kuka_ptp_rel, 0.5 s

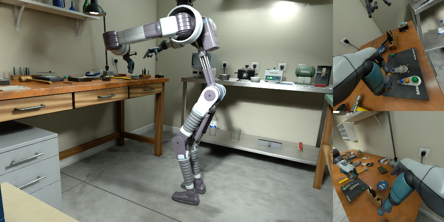R joints 130 73 -124 72 -23 58 145, 719 -542 1105, -13 60 -79, 94 33 10, 84, tips 21 -14 152, 21 127 153, 9 55 93. L joints 97 22 -87 90 78 -48 -1, 712 -168 953, 1 -4 -100, -34 94 -4, 0, tips 24 -42 134, 27 -69 136, 9 -56 79. Torso joints 498. Base. Camera -544 1629 1069, 43 -88 -21, -90 -44 4

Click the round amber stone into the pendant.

R: PTP_REL {A1 0.06, A2 0.01, A3 -0.01, A4 0.09, A5 -0.07, A6 -0.05, A7 0.08}
R: GRIP(84.8)
L: PTP_REL {A1 -1.36, A2 -2.54, A3 -0.75, A4 -0.19, A5 -3.66, A6 0.64, A7 3.41}
L: GRIP(0.2)
L: SET_thumb({thumb_x 0.7, thumb_y -3.5, thumb_z -2.0})
L: SET_index({index_x 0.8, index_y 3.7, index_z -2.7})
